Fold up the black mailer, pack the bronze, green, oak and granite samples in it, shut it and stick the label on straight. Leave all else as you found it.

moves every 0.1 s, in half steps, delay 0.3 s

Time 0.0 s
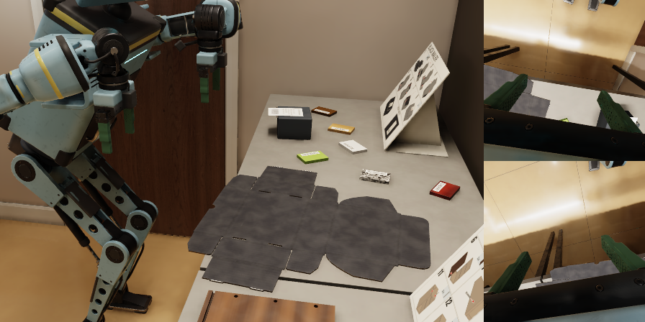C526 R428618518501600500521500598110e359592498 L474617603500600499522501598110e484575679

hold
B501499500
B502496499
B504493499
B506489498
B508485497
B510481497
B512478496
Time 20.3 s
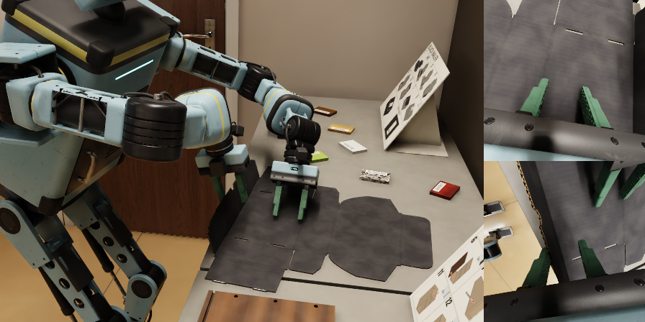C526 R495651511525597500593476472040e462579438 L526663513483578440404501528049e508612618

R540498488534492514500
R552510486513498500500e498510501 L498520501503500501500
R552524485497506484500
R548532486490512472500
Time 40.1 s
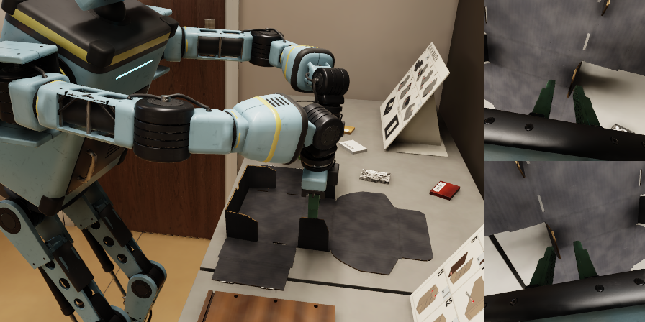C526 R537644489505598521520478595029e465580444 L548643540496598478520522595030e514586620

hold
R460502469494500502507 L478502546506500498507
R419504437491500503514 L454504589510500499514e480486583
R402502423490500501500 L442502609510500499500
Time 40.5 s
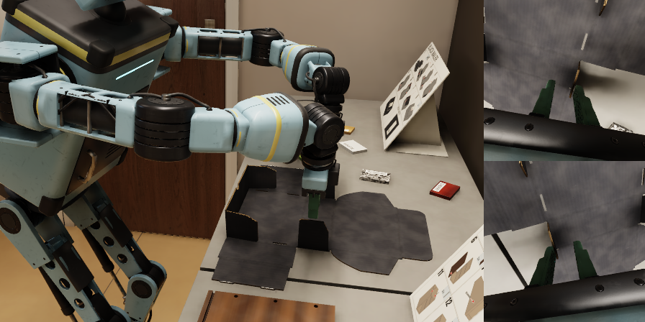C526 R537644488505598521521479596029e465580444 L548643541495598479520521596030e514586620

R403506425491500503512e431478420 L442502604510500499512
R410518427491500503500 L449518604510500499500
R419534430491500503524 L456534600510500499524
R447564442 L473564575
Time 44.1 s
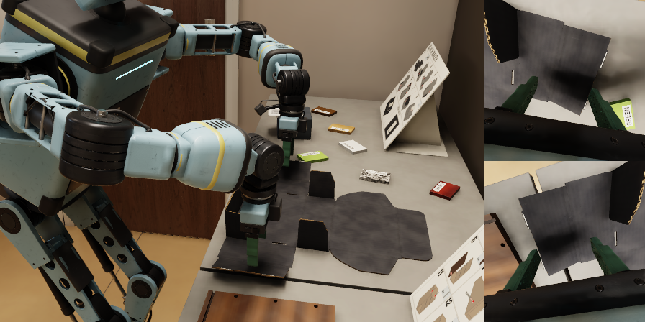C526 R506656464502600508521492597079e443578419 L530655575498600491521509597080e501587650

R502506518 L495506485
R505494521502500499500 L497494480
R506480517506500498500 L498480482494500502500
R505464513511500496500 L497464484489500504500
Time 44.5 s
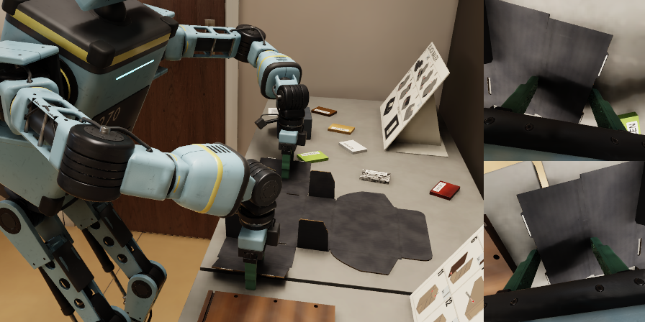C526 R505666462502600508521492597079e444583420 L530665577498600491521509597080e501590649

R502456518516500497500 L496458482484500503500
R503458520516500497500 L495458480484500503500
R502476512510500499500 L498474488490500501500
R501492504
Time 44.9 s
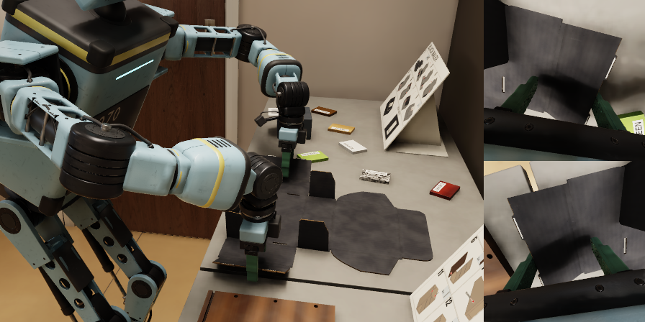C526 R506662466503599513521487597080e443582419 L530661573497599487520513597080e502589650

R502500499502500499500
hold
R500500500
R500500500497500499480 L500500500502500499480
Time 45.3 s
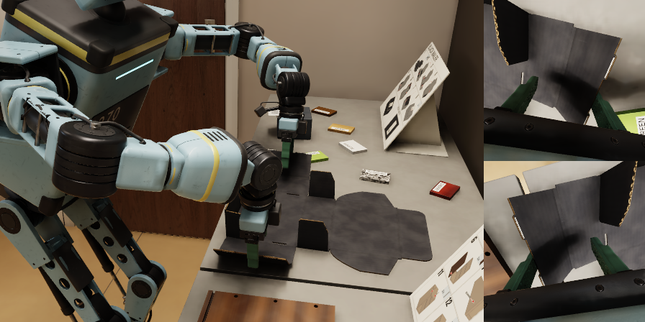C526 R507656468504598520521479596080e441581417 L529655571496598480520521596080e500588652

R500502500491502492500 L502502499503498490500
R498502501485504486464 L502502499506498479466
R499498503481504481500 L499498496511498475500
R500492506479502482473 L498494494512498475474
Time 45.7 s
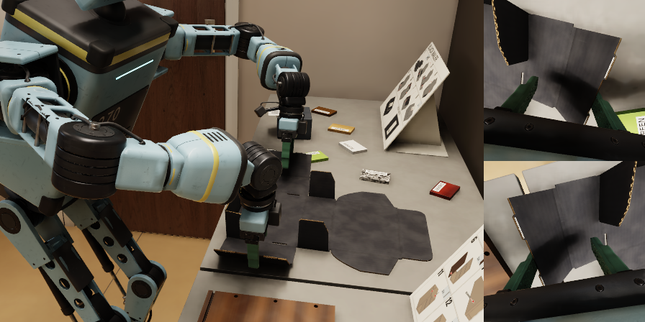C526 R507656468505598520520479596075e441581417 L529655571496598480520520596074e500588651

R501492508481502487500e511478509 L499494492512498479500
R502496506485502493474 L499494492512498485474
R501498504486500496500 L500496494510500492500
R501498502489500499500 L499498498509500497500
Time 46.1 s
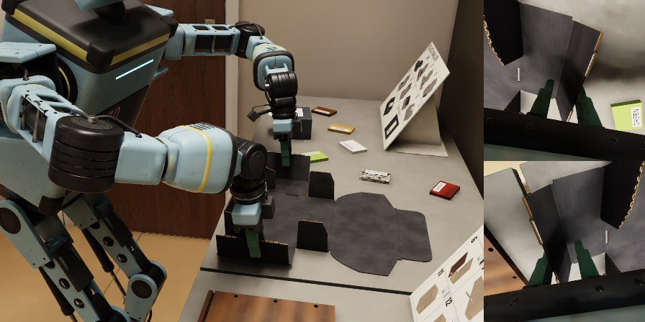C526 R507655469517598507521490597025e441579417 L529654571513598487521510597026e501587651

hold
R501498496494500502500 L501498504
R500490500489500504500 L499490498510500499500
R501478508482500504500 L499478492518500496500
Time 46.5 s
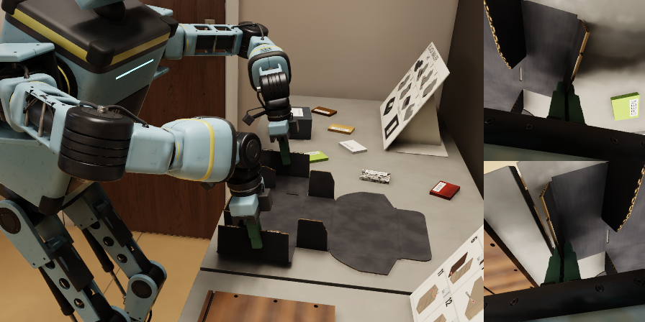C526 R507654470521598497521498598002e444576420 L529653569520598494522502598002e503587647

R504462518480500505500 L497464484521498495500e528474451
R506454525482500504500 L496454476518498496500
R508450535486500503500 L494450464514500497500
R510452541492498501500 L492452456509500497500
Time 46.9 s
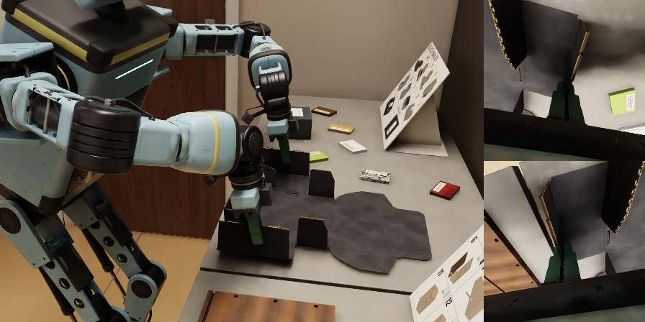C526 R507652471519598490521506598002e447574422 L529651568521598500522495598002e506586643

R512458549496498501500 L490458451
R511468551 L488466447
R511476551502500499500e522482533 L491476448496500501500
R509486545506500498500 L491486455
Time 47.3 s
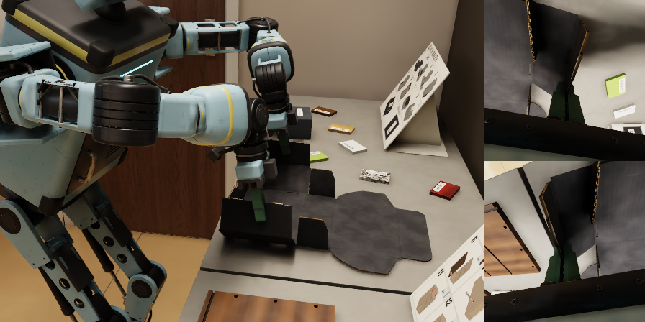C526 R509641478517596479521517596002e454567430 L527641561524596512521483596002e511580631

R508494535508498497500 L493494467492498501500
R505498521509498497500 L495498479490498501500
R501498510 L499500490
R498500501 L500500500
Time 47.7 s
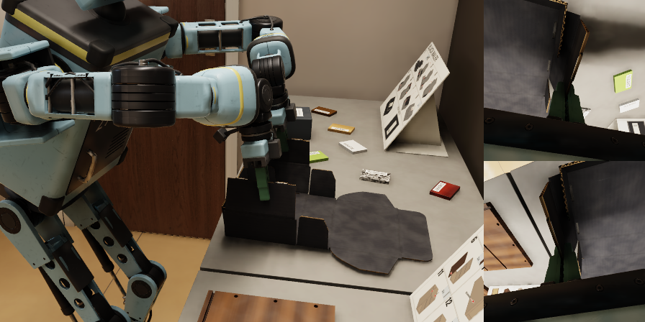C526 R511636488516597480522516596002e459564438 L525635551524596512521483596002e514577621

R495504485496498501500 L503502516504500499500
R493506467491498503500 L507506533510500499500
R490512459486500503500 L510514543514498497500
R490520457482500504500 L510520543516498497500
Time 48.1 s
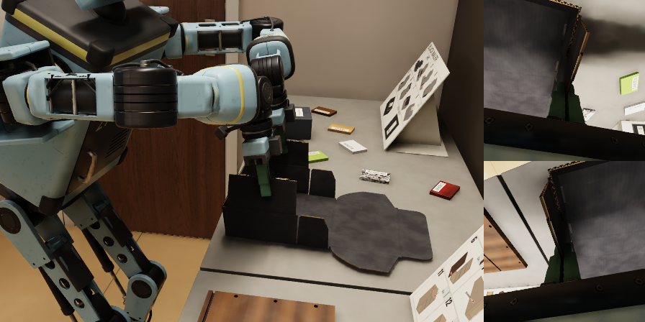C526 R512636491518597483521513597002e460564438 L525635548523597508521487597002e514578621

R492526463480500505500 L508526537520500495500
R493526468 L507526532
R494518470520498495500 L506518530480498505500
R492506471549500490538 L504506530451498512538
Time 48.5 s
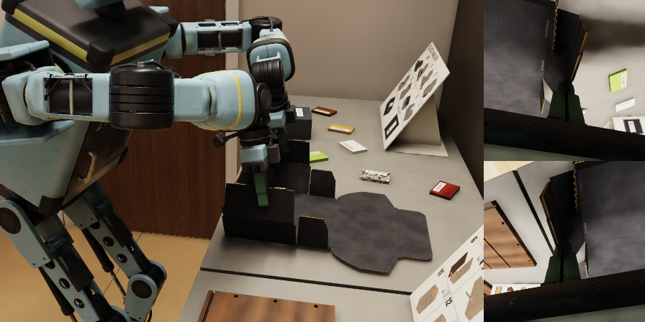C526 R510639483515595474521522595002e459565436 L526638556525595517521478595002e513578624

R493498479545500489500 L503498522455500511500
R496498489527500493500 L502498512472500505500
R501500496512500498500 L501500504488498502500
L503500501496498501500
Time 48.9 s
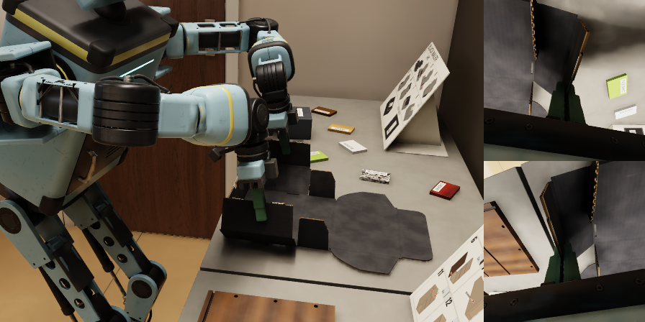C526 R509642476518597487521509597003e451569426 L528642563522597505521490597011e509581637

hold
L500500500
hold
hold
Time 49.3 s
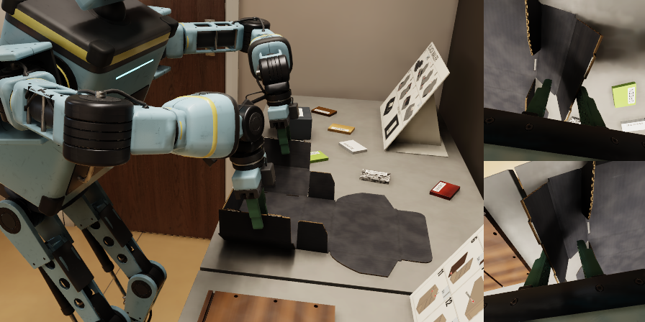C526 R508642475521598499521497598040e445571421 L528641564519598492521504598040e505583645

R491460510501500502500e496474501 L506462492501502504500e507476489
R476428523501500504500e495456504 L514430480503502509500e514462474
R458448550501500508500 L535446465505500520500e526472445
R445494576501500515500 L553488452508500531500
R446512584499500517500 L564508451510500535500
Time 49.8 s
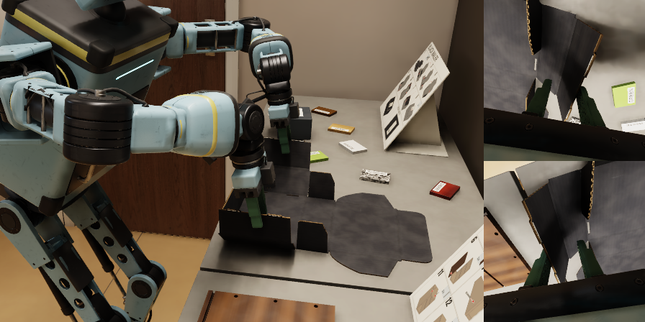C526 R507639475520598499521497598040e445569421 L529639564518598493521503598040e506581644

R449514581501500516500 L562510453509500533500
R452516571500500513500 L554510459507500527500
R459518558501500510500 L545508464506502523500
R466520550501500510500e528506533 L540506469505500521500
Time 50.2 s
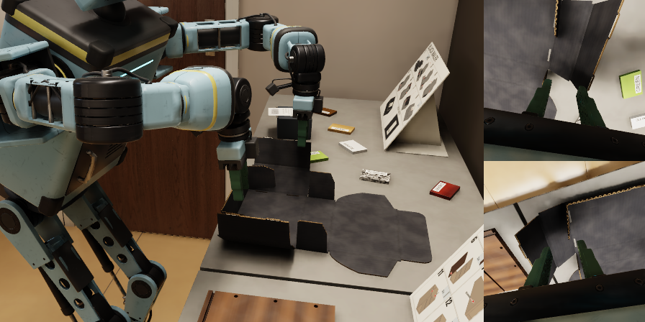C526 R497634490512599499521498598040e450565426 L539632555498600498521503598040e512578628

R471522544501500508500e525506531 L539508472506500519500
R477550533502500506500e524526526 L528528476506500517500
R486586520e522548520 L514556478505500515500
R494572508501500502500 L506552487503500509500
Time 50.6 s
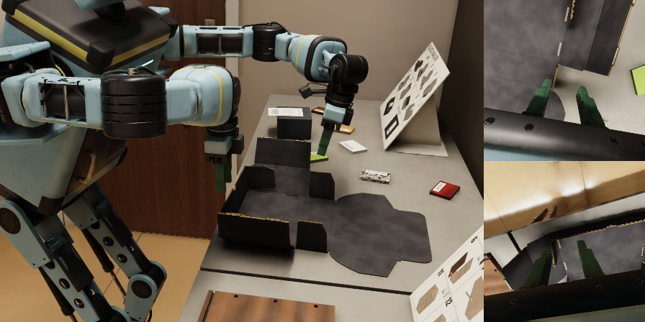C526 R487638503503600500522500598040e457566434 L549634546477597502521503598040e516580607

R499528503 L504520494
hold
R498500501
L500502500500500500495
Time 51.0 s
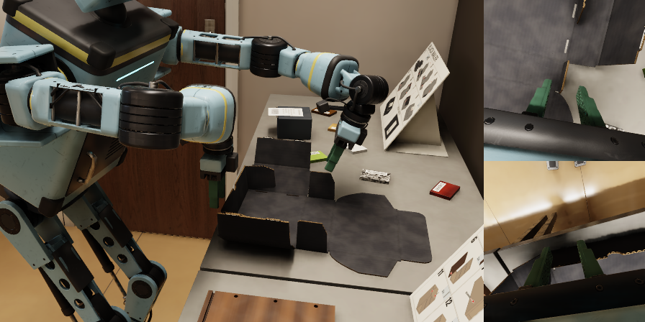C526 R484651508500600500522500598040e461573438 L553643541466594505522502598040e514586590

L496516499
R502500499 L487534500500500500495
R510500499 L484546501
R524500496 L483548499500500500470
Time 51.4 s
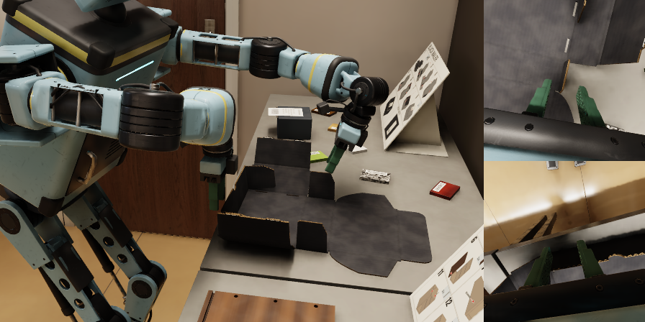C526 R484652508500600500522500598040e461574438 L553643542466594505522502598035e514586590

R532500493 L487534498
R530500494 L496514499
R521500495
L498502501500502500500
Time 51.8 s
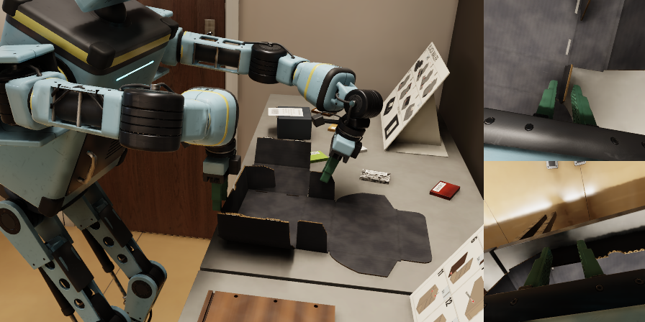C526 R487652508500600500522500598040e461574439 L550652541466594506522502598016e514591592

hold
hold
R496476501 L494500500496502489500
R494454500 L490496501494502477500
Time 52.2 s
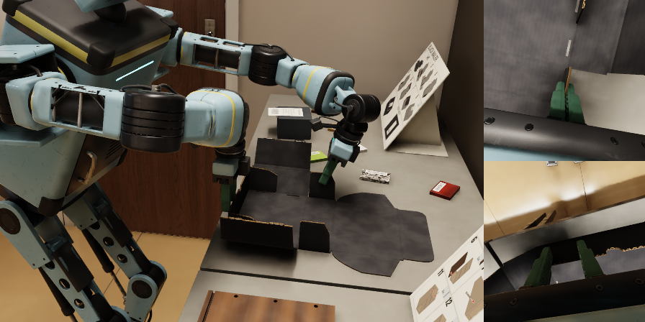C526 R491652507499600500521500598040e462574439 L549653542466594506521502598002e514591593

R512450485501500504500 L484496503493502467500
R537462466503500509500 L482496504491502461500
R554468454504500511497 L479496505490502457500e497476579
R558468453502500512500 L475498506488502451500
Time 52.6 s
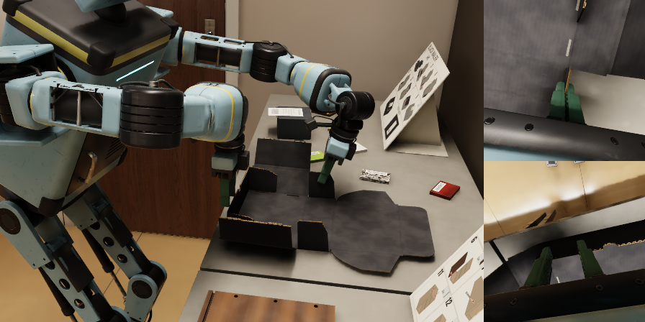C526 R490647507500600500521500598040e461572438 L548653542474597504522502598002e515590599

R559466450502500512500 L473500507488502447500
R565466450505498513500 L471504508488502447500
R576472451504498511500 L470506506489502449500
R586492460e529506541 L474508505489502455500
